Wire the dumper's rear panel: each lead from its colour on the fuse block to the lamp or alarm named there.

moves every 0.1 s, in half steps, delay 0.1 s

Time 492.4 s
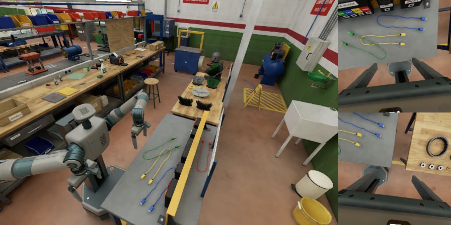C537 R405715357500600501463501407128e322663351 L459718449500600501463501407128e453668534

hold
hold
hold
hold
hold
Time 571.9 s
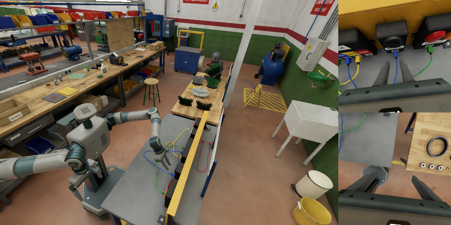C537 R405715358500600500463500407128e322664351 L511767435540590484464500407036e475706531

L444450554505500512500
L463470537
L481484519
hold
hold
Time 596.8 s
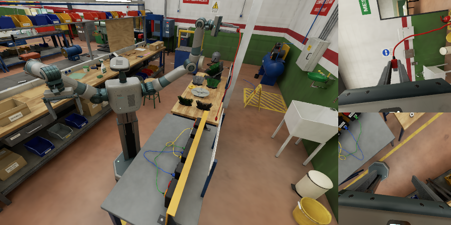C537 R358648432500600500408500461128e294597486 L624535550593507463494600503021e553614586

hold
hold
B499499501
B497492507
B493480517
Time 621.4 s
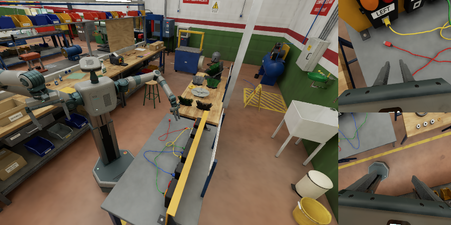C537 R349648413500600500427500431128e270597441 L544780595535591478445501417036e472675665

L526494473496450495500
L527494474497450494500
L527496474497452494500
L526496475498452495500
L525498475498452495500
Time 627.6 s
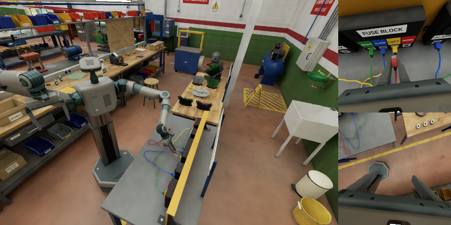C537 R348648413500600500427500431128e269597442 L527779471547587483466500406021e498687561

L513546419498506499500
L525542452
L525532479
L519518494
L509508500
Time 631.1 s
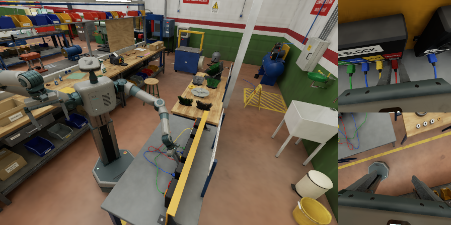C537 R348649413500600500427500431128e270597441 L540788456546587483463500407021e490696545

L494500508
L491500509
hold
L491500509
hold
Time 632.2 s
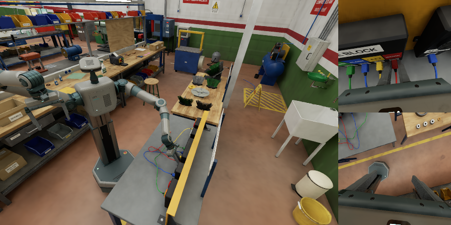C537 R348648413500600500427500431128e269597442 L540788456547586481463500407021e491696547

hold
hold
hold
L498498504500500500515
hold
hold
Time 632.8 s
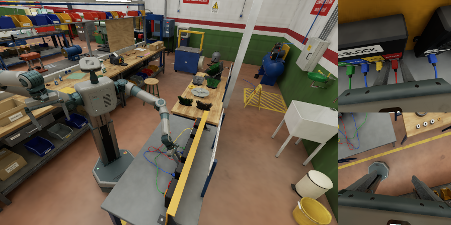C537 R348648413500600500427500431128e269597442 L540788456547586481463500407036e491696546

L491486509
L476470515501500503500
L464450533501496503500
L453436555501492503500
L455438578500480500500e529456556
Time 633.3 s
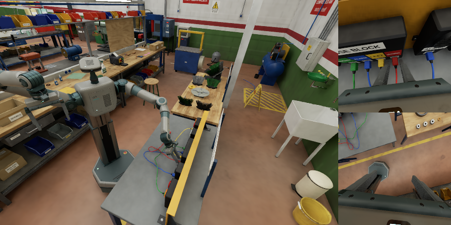C537 R348649413500600500427500431128e269597442 L534780462547587483465500406036e494692552

L460452594500468500500
L468470599500456500500
L474484597502452501500
L478492593502450501500
L481496592502450501500
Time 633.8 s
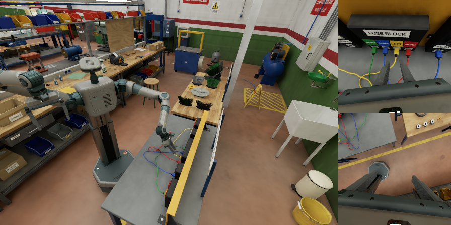C537 R348648413500600500427500431128e269598442 L528775481550586497495500400036e498687562

L483498593500448500500e505504521
L484498591500448500500e505502525
L486500592500450500500e505500521
L484502591502450501500e504508527
L486502592502450501500e504508527
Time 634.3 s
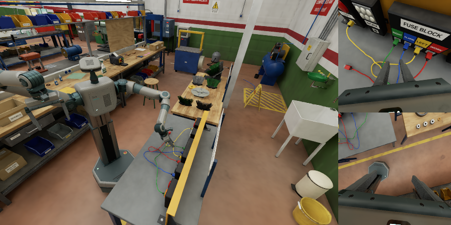C537 R348648413500600500427500431128e269597442 L525775498548586513528499404036e500688569

L484502591502450501500
L484502591500450500500
L484502591500450500500
L484500591500450500500
L484500591500450500500
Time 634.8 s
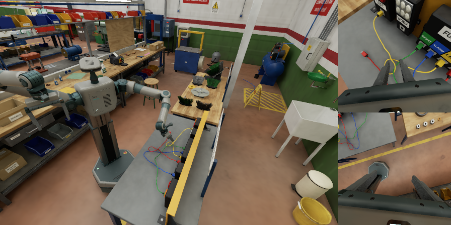C537 R348648413500600500427500431128e269597442 L521775518539587531563499422036e501690577

L484502591502450501500e504502540
L486504592502450501500
L487506590500450500500
L487508590500450500500
L487512590500450500500
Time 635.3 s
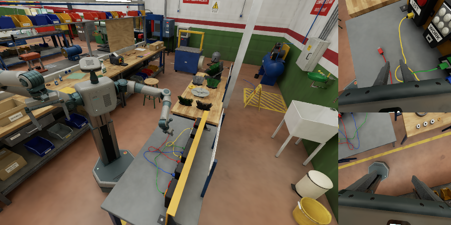C537 R348648413500600500427500431128e269598442 L519777535527587542585500447036e501691588

L487518593500450500500
L489530594502456501500
L493542596502462501500
L496548581500474500500
L500544561e495510531
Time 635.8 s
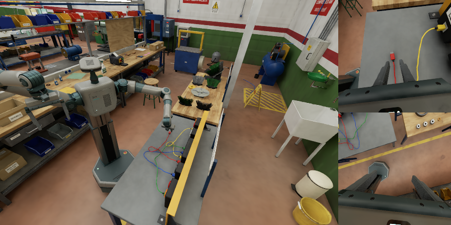C537 R348648413500600500427500431128e269598442 L517784554513587549597500475036e500694600

L499532536
L500520518
hold
hold
hold
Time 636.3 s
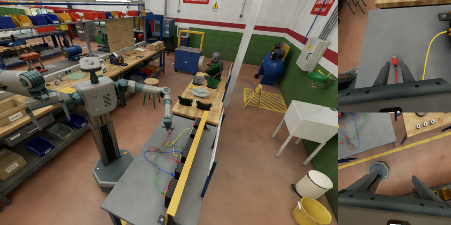C537 R348648413500600500427500431128e270597442 L517788559512587548597500477036e500695603

L499498502
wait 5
L497500501
hold
hold
hold
L499510511
L501524519
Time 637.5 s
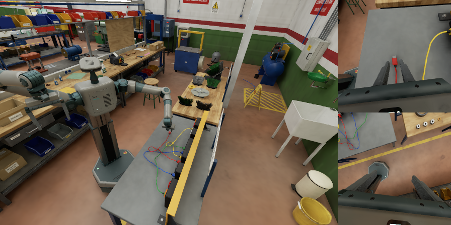C537 R348648413500600500427500431128e269597442 L517789559512587548597500477036e500695603

L501544523502502501500
L501554519
L499554511
L498544504
L497528501
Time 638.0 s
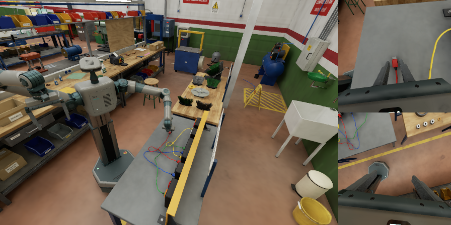C537 R349648413500600500427500431128e269597442 L518799562512586549597501476036e499700603

hold
hold
L499500502
L499498502500500500464
hold
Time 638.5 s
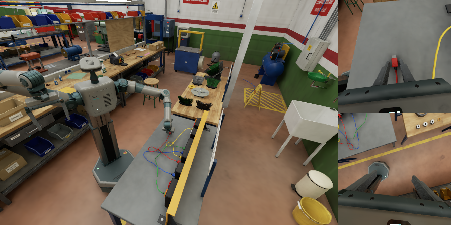C537 R348648413500600500427500431128e269597442 L518801562512586549597500476021e498701602

hold
hold
L497494501
L497478501
L499458502498502499500
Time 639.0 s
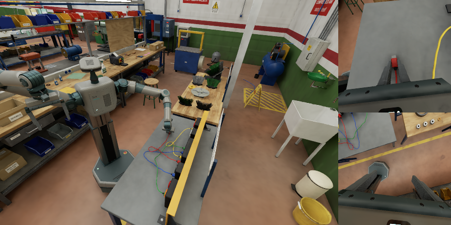C537 R349648413500600500427500431128e269597442 L518799562512586549597500476021e498700602

L503436499498512499500
L505424496500522500500e508458515
L509426491500534500500
L513438489502542501500
L517452484502546501500
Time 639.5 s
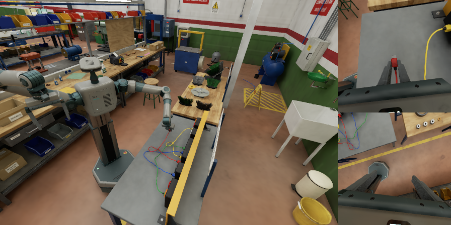C537 R348648413500600500427500431128e270597442 L520786560521587545590500457021e499693607

L521460482502548501500
L526464477500548500500
L529470475500548500500
L532474474498548499500
L534480470498548499500
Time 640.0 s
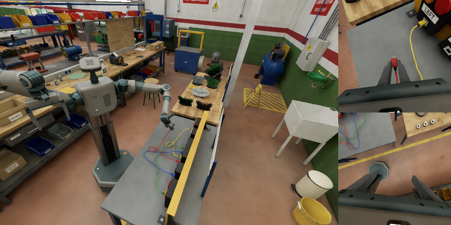C537 R348648413500600500427500431128e270597442 L525780556534587537572501431021e500689610

L535484469498548499500e501484507
L535488469500548500500e501484507
L535490469501548498500e501484507
L535492469500548500500
L536494469498548499500
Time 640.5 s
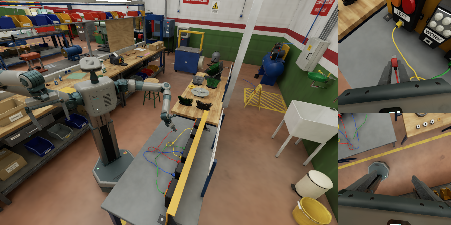C537 R348648413500600500427500431128e270597442 L533778548545587521541501409021e500686612

L536496469498548499500
L536498469500548500500
L537500468500548500500
L537500468500548500500
L538502470498548499500
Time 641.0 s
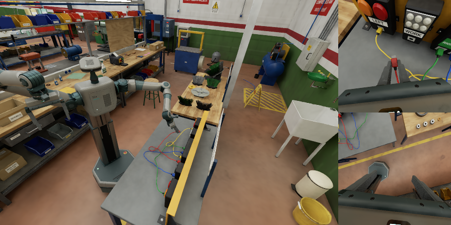C537 R348648413500600500427500431128e270597442 L541778542549587506511501401021e499685616

L535504471498548499500
L537506472498548499500e499494506
L538510470498548499500
L543514470498546499500
L548526469500540500500
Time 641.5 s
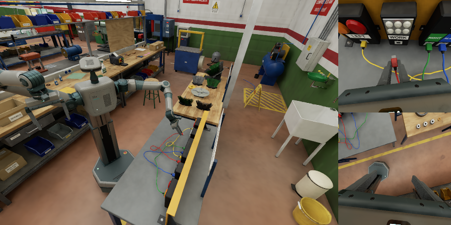C537 R348648413500600500427500431128e270597442 L550780535548587487474500404021e498684618

L553536467500530500500
L549538471500518500500
L537534481
L521522491
L509510496
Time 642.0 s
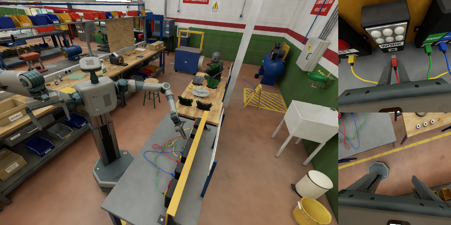C537 R349648413500600500427500431128e270597442 L559788530546587482463500407021e499687612

hold
L499500502
hold
hold
L500498500
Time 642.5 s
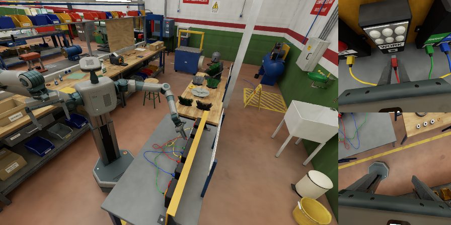C537 R349648413500600500427500431128e269597442 L559788530546587482464500407021e499688611

hold
hold
hold
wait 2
L508496497
L517494493
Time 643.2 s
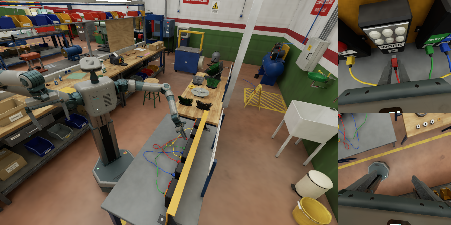C537 R348648413500600500427500431128e269597442 L560788530546587482464500407021e500688611

L520494492501502498500
L517496493
L514498496
L514498496
L514496496
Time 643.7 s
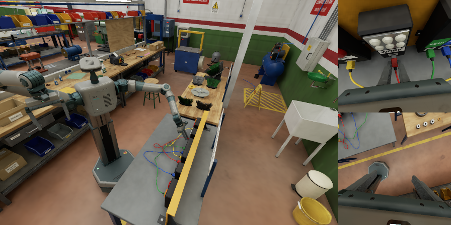C537 R349648413500600500427500431128e269597442 L564788528547587482463501407021e500688609

L514496494e504498480
L520496492e505498473
L523496492
L523496490
L523496490
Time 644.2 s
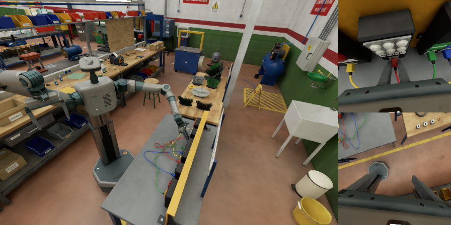C537 R348648413500600500427500431128e270597442 L566788528545587482463501407021e500688605

L523498492
hold
L505496498
L499496502
L495496502
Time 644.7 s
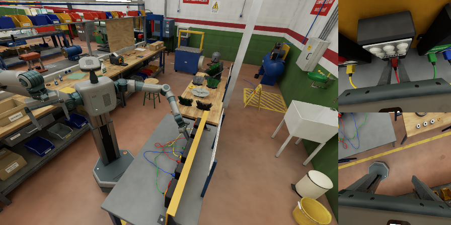C537 R348648413500600500427500431128e270597441 L567788527546587482463501407021e501688605

L492496503
L492496503498500499500
hold
hold
hold
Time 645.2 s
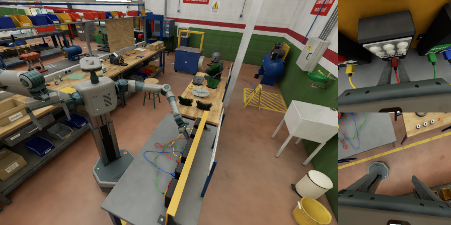C537 R349648413500600500427500431128e269597442 L567788527547586482463501407021e501688606

hold
L497496501500500500500
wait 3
L497496501
hold
hold
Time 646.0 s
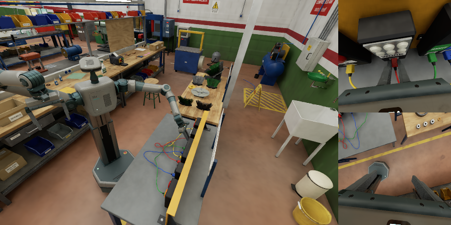C537 R349648413500600500427500431128e269597442 L567788527547586482463500407021e500688606

hold
L497496501500500500515
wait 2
L497498501
hold
L491488504
L480472508500500500534
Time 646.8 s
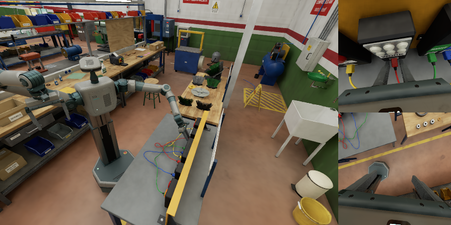C537 R349648413500600500427500431128e269597442 L566787528547587482463501407050e500688606

L467450515
L457430518499500502500
L445416523502500505500
L435406525504500509500
L424402528505500512500e490454549
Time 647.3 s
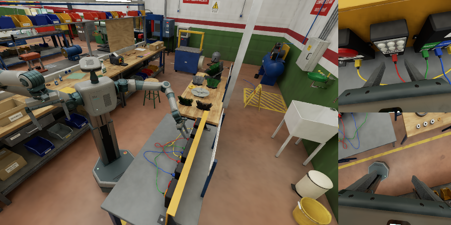C537 R348648413500600500427500431128e269597442 L558774531545588482463500407070e499682616

L418404531506500514500e488454553
L414406534505500516500e485456553
L412410535505500516500
L415414532506500514500
L422422532507500513500
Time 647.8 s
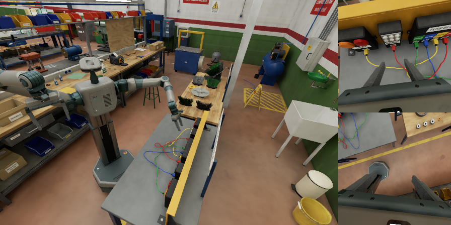C537 R349648413500600500427500431128e270597442 L541755538536592485463500407070e496673628

L437438526506500510500
L450450519
L467468512
L481482506501500503500
hold
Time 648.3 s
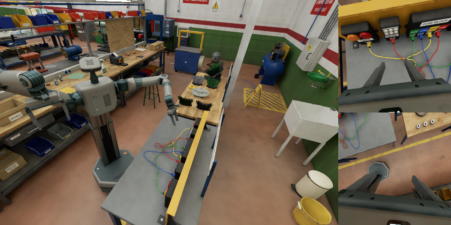C537 R348648413500600500427500431128e270597442 L531745541532594488463500407070e494671633

hold
hold
L496502482500500500463
L495508461
L492516433499500497500
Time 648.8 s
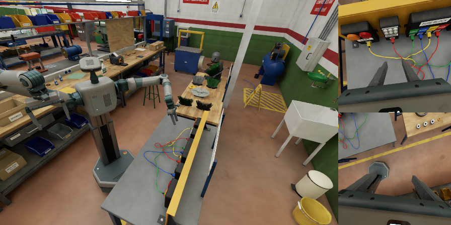C537 R348648413500600500427500431128e270597442 L531746539532594488463500407033e495671630

L493522410497500496500
L492528392497500494500e533504395
L491530380497500494500e531504381
L489532375497500492500
L490530373496500491500
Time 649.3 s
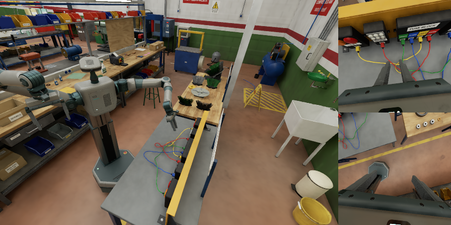C537 R349649413500600500427500431128e270597442 L530752517535593487463500407033e501672610

L490530373496500491500
L490532373496500491500
L490532373496500491500e502522372
L492534374496500491500e495524368
L495538376496500491500e487526369
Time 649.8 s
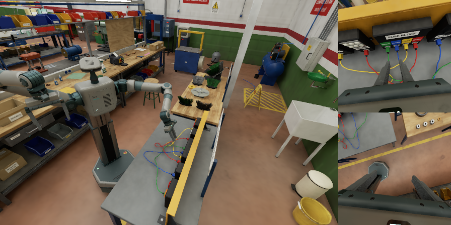C537 R348648413500600500427500431128e269598442 L528760488541590484464500407033e503676583

L499542377496502491500
L502550381496502491500
L509558387496502491500
L522572403497500494500
L534584423496500495500e463560406
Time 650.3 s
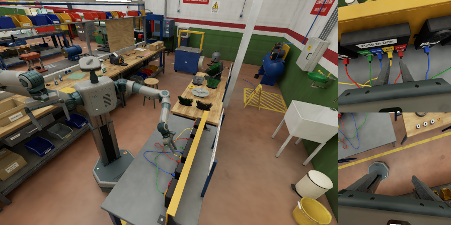C537 R348649413500600500427500431128e269597442 L530772463545587483463501407033e497685558

L540588449497500496500
L543582470
L536564487
L528546494
L516526499
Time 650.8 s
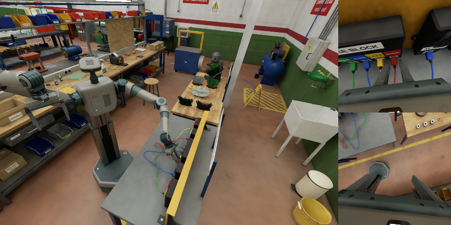C537 R348648413500600500427500431128e269597442 L538787457546587482463501407033e492695547

hold
hold
hold
L500498504500500500467
hold
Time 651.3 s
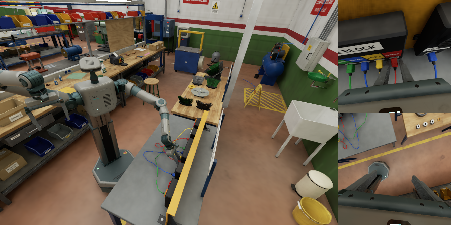C537 R348648413500600500427500431128e269597442 L538788457547587482463500407021e491696547

hold
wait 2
L504498502
L507498499
L512498499
L515498497
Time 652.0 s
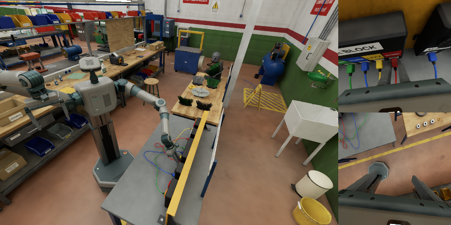C537 R348648413500600500427500431128e269597442 L538788457546587482463501407021e491696546

L518498496
L518498496
L517498498
hold
L512498499
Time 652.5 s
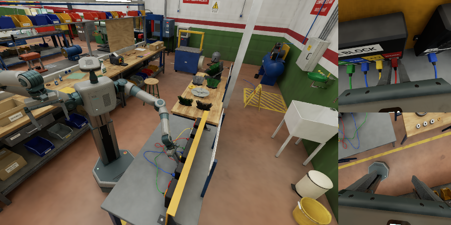C537 R348648413500600500427500431128e270597442 L539788457545587483463501407021e490697545

L506498501
L503498504
L500498504
hold
L500498504
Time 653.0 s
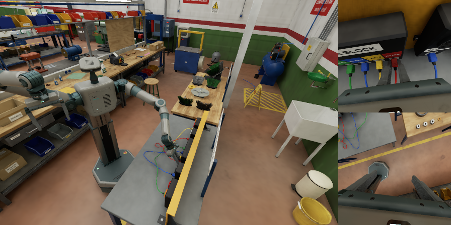C537 R348649413500600500427500431128e270597442 L539788457546587482463501407021e491697546

hold
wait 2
L498498504
L497498505
L495498504
hold
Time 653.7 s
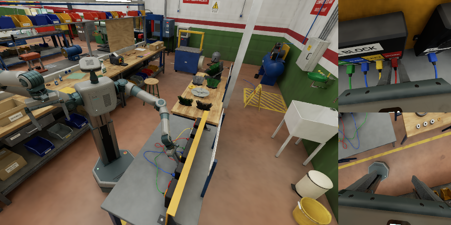C537 R348649413500600500427500431128e269597442 L539788457547587482463500407021e491697547

hold
L498496504500500500500
hold
hold
hold
L498498504
hold
hold
hold
L498498504500500500515
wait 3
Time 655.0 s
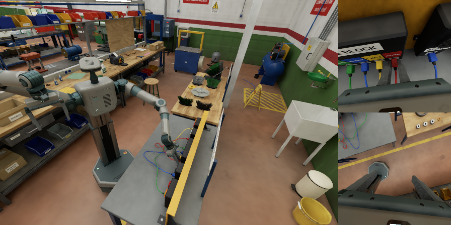C537 R348648413500600500427500431128e269597442 L539788457547586481463500407026e491697547

hold
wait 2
L494488503
L484472510500498500534
L470450514
L458430519499500502500
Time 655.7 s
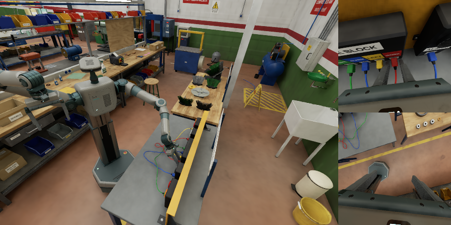C537 R348649413500600500427500431128e269597442 L537786457547586482463500407053e492695549

L445416523502500505500
L438406528504500509500e521440529
L425404531504500514500e519438528
L419404534506500514500e516438529
L415408537506500514500e513444523
